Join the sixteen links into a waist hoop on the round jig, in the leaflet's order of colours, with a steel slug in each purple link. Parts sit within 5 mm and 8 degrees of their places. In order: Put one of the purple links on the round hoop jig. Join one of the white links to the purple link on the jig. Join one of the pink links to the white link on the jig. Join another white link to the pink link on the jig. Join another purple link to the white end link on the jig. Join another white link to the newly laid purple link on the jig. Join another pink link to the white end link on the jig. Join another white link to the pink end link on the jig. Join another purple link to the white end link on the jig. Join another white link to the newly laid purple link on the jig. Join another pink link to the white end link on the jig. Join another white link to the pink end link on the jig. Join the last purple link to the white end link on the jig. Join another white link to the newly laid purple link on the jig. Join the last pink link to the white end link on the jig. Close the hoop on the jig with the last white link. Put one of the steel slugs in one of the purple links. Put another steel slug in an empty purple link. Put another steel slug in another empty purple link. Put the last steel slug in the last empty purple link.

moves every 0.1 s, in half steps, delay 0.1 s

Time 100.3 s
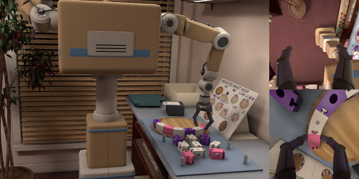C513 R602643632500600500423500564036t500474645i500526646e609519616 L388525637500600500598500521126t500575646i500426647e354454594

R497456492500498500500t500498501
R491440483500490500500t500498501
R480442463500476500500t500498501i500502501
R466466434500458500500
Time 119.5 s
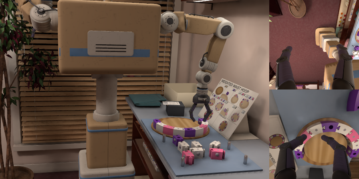C513 R594630623499600501401499489042t500471646i500528647e610506616 L388525637500600500598500521126t500575646i500426647e354454595

R447496391
R445498389500498500500
R445498389500496500500
R447498393
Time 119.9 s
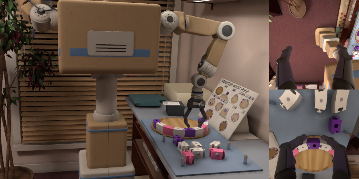C513 R583630600500600500401500487042t500471646i500528647e611510613 L388525637500600500598500521126t500575646i500426647e354454595

R447500393500498500500e493566453
R450504398502498500500
R456512414502496500500
R470526438
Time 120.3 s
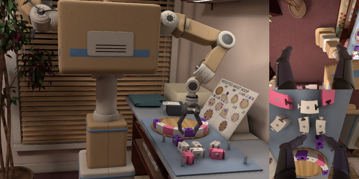C513 R572631578499600500401499484042t500471646i500529647e610523602 L388525637500600500598500521126t500575646i500426647e354454595

R483530466
R492518487500500498500
R497506496
hold
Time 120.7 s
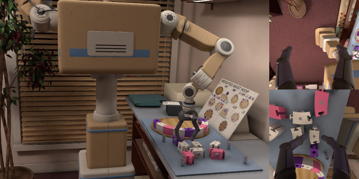C513 R569636571500600500401500484042t500471646i500529647e606532595 L388525636500600500598500521126t500575646i500426647e354454595

hold
R500498500
hold
R500502500
R500508500
R498514500
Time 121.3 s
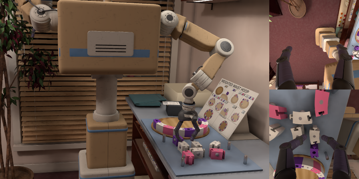C513 R569636571500600500401500484042t500471646i500529647e606532595 L388525637500600500598500521126t500575646i500426647e354454595

R498522498
R498526498
R498526498
R500520498t500510500i500495500
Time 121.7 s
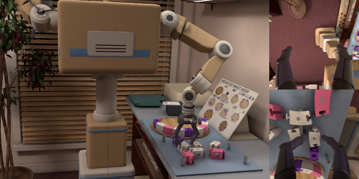C513 R568642572500600500401500484042t500471646i500529647e605535594 L388525637500600500598500521126t500575646i500426647e354454595

R500510498
R500502498t500505500i500495500
Rt500504499i500493498
Rt500517493i500473490
Rt500529486i500458478
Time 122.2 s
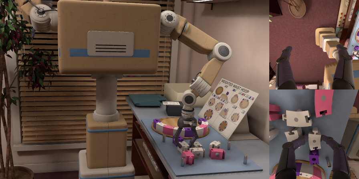C513 R569645572500600500401500484032t500477646i500525646e604537594 L388525637500600500598500521126t500575646i500426647e354454595

Rt500533482i500453472
Rt500533483i500453472
hold
R500484498
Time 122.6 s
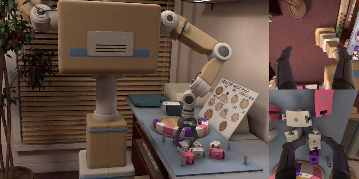C513 R569645572500600500401500484028t500479645i500524646e604537594 L388525637500600500598500521126t500575646i500426647e354454595

R500466498
R500444498
R500426502
R508434523500498500500
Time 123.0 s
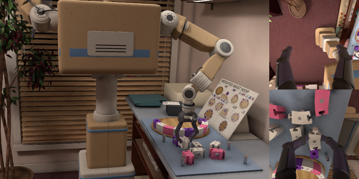C513 R569636572500600500401500484028t500479645i500524646e606533595 L388525637500600500598500521126t500575646i500426647e354454595

R519458548500494502500
R531478580502492502500
R538492601502490500500
R541498609500490500500
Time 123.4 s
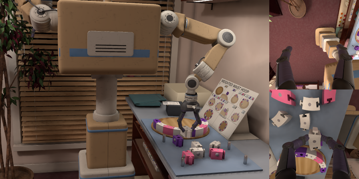C513 R574628585500600500402500479028t500479645i500524646e610521604 L388525637500600500598500521126t500575646i500426647e354454595

R544496615500490500500
R546496612498490500500
R545496610498490500500
R546496614500490500500
